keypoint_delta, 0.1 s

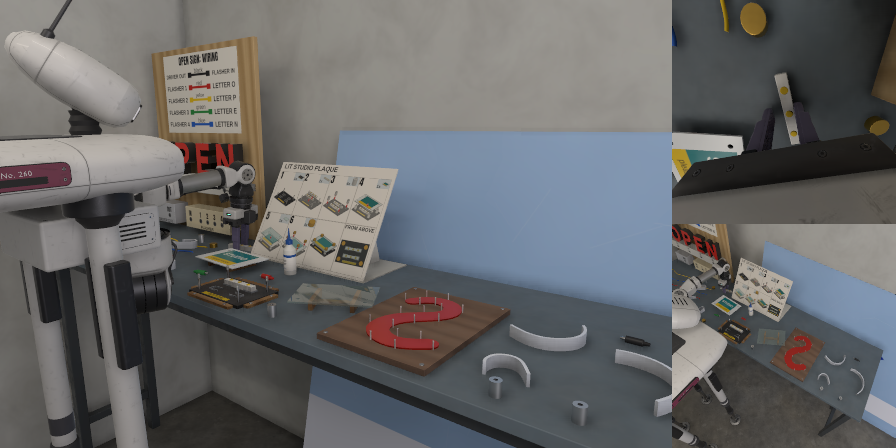R -303 389 1565, -8 100 5, 48 0 88, 28. Base. Camera 406, 0 21 98, 100 2 0

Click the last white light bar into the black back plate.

R500500500513500523487500477
